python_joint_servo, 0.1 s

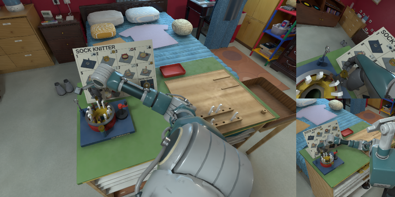R joints 18 47 -8 98 33 -74 27, 567 -380 99, 1 0 -100, 96 -27 1, 28, tips 15 26 124, 24 68 125, 6 69 125, -10 40 66, -21 39 60. Torso joints 708. Base. Head -60 48. Camera 92 -73 648, 34 -58 -74, -87 -50 0
arm.servo_j([0.316, 0.814, -0.136, 1.707, 0.575, -1.285, 0.468])
arm.gripper.move(0.028)
arm.move_thumb(0.015, 0.026, 0.124)
arm.move_index(0.024, 0.068, 0.125)
arm.move_middle(0.006, 0.069, 0.125)
arm.move_ring(-0.010, 0.040, 0.066)
arm.move_little(-0.021, 0.039, 0.060)
torso.move(0.708)
base.move(0.000, 0.000, 0.000)
head.move(-1.047, 0.833)

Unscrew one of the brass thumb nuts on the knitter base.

arm.servo_j([0.318, 0.814, -0.137, 1.705, 0.575, -1.284, 0.465])
arm.gripper.move(0.018)
arm.move_thumb(0.015, 0.030, 0.124)
arm.move_index(0.024, 0.063, 0.125)
arm.move_middle(0.006, 0.063, 0.125)
